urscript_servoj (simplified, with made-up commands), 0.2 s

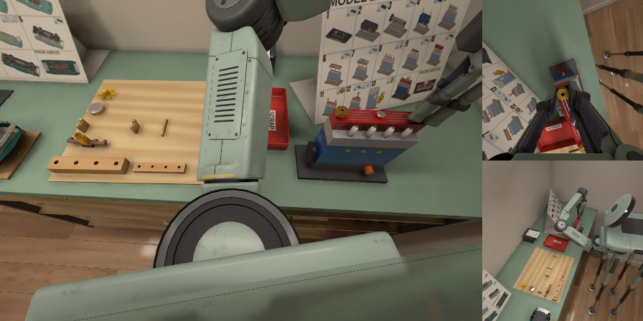R joints 6 112 62 103 60 110 2, 410 -369 202, 0 0 -100, -85 52 0, 20. Torso joints 557. Base. Head -8 61. Camera 221 -10 448, 48 -7 -88, -15 -99 0
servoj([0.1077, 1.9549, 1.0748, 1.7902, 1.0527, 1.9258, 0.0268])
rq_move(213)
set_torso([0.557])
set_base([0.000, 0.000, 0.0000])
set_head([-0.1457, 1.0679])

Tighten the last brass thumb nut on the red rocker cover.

servoj([0.1169, 1.9400, 1.0659, 1.7967, 1.0612, 1.9375, 0.4832])
rq_move(225)
set_torso([0.558])
